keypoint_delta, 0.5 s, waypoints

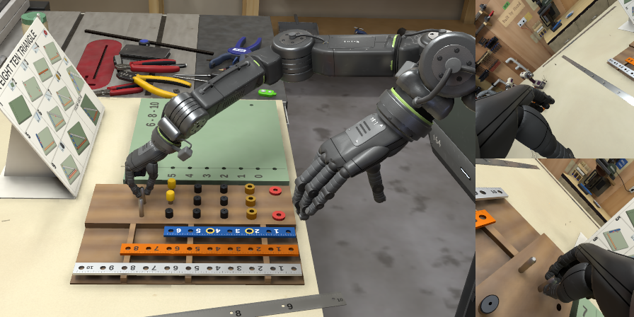R -178 777 1068, 0 100 0, -99 0 -11, 3, tips 13 31 105, 20 49 106, 5 45 106, -9 34 55, -18 33 50. L 137 436 593, 0 100 0, 98 0 18, 81, tips 13 10 103, 18 -89 104, 3 -90 105, -11 -90 102, -24 -88 86. Base. Camera 829, 2 54 84, 100 -3 0

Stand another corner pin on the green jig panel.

R500482501496499499505499500t501513495i499494497m500495497r500500498l501500498 L500500500500500500500500500 B500500500
